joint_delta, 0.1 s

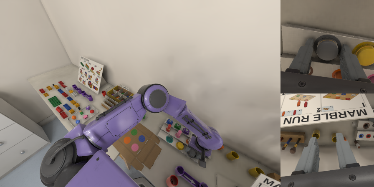R joints 170 -19 -29 112 48 -83 -22, 417 -339 319, 0 1 -100, -18 98 1, 33. L joints 112 -16 46 78 -34 -60 85, 441 -103 26, 0 0 -100, 3 100 0, 49. Torso joints 714. Base. Head 35 42. Camera 119 48 657, 61 43 -67, 57 -82 0

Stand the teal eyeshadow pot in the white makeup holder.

L511505506507507493501500 B500500500 E499500
